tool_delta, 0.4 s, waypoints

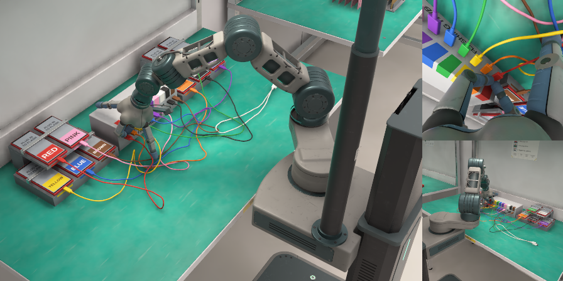R -268 1132 1387, -37 90 22, -57 -3 -82, 0, tips 0 -9 154, 119 0 142, 0 8 153, -119 0 143. Base. Camera 1201, 0 64 77, 100 0 0

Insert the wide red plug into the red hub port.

R499500500500500500519t500490505i505500496m500511505r495500496 B500500500
